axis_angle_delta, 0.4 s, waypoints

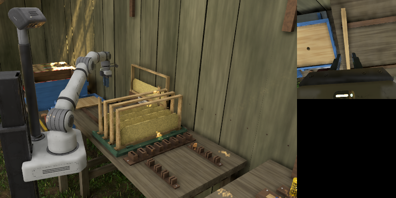R 416 619 166, 0 0 -100, 24 -97 0, 35. Base. Camera 65 -1247 748, 33 88 -34, 94 -34 3

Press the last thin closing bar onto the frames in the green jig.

position: -1.5 -0.4 -2.9
base: 0.0 0.0 0.0
